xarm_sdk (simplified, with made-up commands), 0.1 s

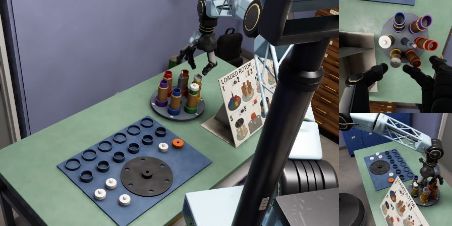R 948 -75 1062, -1 1 -100, 83 55 0, 38, tips 0 -32 175, 30 96 175, 0 29 177, -30 95 176. Camera -465 525 2007, 74 -26 -62, -25 -96 10
arm.set_servo_cartesian([947.7, -75.2, 1062.1, -179.8, -0.7, 123.4])
arm.set_gripper_position(212)
arm.move_thumb(0.0, -32.1, 174.9)
arm.move_index(30.3, 95.9, 175.4)
arm.move_middle(0.0, 29.3, 177.3)
arm.move_ring(-30.3, 95.2, 176.0)

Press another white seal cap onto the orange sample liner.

arm.set_servo_cartesian([927.1, -59.9, 1096.9, -179.4, 0.4, 132.4])
arm.set_gripper_position(336)
arm.move_thumb(0.0, -45.1, 175.9)
arm.move_index(30.3, 112.9, 166.4)
arm.move_middle(0.0, 42.3, 178.3)
arm.move_ring(-30.3, 118.2, 163.0)
